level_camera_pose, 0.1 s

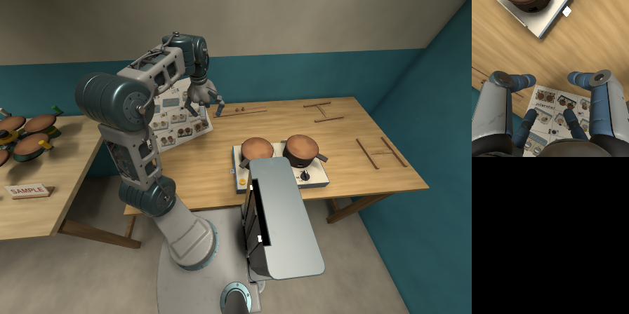R -128 470 563, 1 100 10, -100 1 -2, 77, tips 0 -47 158, 54 0 158, 0 49 158, -50 0 158. Base. Head -96 55. Camera 708, 0 82 57, 100 0 0
R468617391501600510400501498077t500500500i500500500m500500500r500500500 B500500500 E500500

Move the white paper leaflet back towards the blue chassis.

R454614398498599513400498505068t500504500i488500500m500495500r508500500
